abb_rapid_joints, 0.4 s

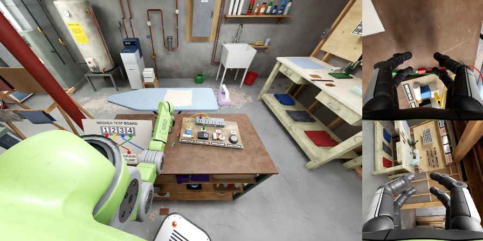R joints 41 -7 92 59 39 -73 22, 579 -537 568, 90 -41 -11, 0 -24 97, 30, tips 18 -23 147, 18 23 147, -18 23 147, -18 -23 147. L joints 21 9 43 55 141 115 -46, 582 399 77, 20 10 -97, 95 21 22, 43, tips 19 30 146, 18 -30 146, -18 -30 146, -18 30 147. Torso joints 766. Base. Head 29 46. Camera 104 39 774, 61 33 -72, 48 -88 0
T_ROB_R: MoveAbsJ [41.1,-6.7,92.3,58.9,38.9,-73.0,22.3], vmax, fine, tool0;
T_ROB_R: g_MoveTo 30.0;
T_ROB_R: Set_thumb [18.3,-23.2,146.7];
T_ROB_R: Set_index [18.4,22.8,146.7];
T_ROB_R: Set_middle [-18.4,23.0,146.8];
T_ROB_R: Set_ring [-18.4,-22.7,146.8];
T_ROB_L: MoveAbsJ [21.4,8.9,42.7,55.1,141.0,114.6,-46.5], vmax, fine, tool0;
T_ROB_L: g_MoveTo 43.4;
T_ROB_L: Set_thumb [18.5,29.7,146.4];
T_ROB_L: Set_index [18.4,-29.7,146.5];
T_ROB_L: Set_middle [-18.4,-29.5,146.3];
T_ROB_L: Set_ring [-18.4,29.7,146.8];
Set_torso [766.0];
Set_base [0.0,0.0,0.0];
Set_head [28.6,46.0];

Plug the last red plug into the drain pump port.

T_ROB_R: Set_thumb [18.3,-23.0,146.0];
T_ROB_R: Set_index [18.4,22.4,146.4];
T_ROB_R: Set_middle [-18.4,22.2,146.4];
T_ROB_R: Set_ring [-18.4,-22.8,147.0];
T_ROB_L: MoveAbsJ [17.1,10.3,39.1,54.3,141.0,111.5,-38.0], vmax, fine, tool0;
T_ROB_L: g_MoveTo 45.1;
T_ROB_L: Set_thumb [18.5,30.3,146.4];
T_ROB_L: Set_index [18.4,-30.9,146.4];
T_ROB_L: Set_middle [-18.4,-30.9,146.3];
T_ROB_L: Set_ring [-18.4,30.9,146.8];
Set_base [0.2,0.0,0.0];
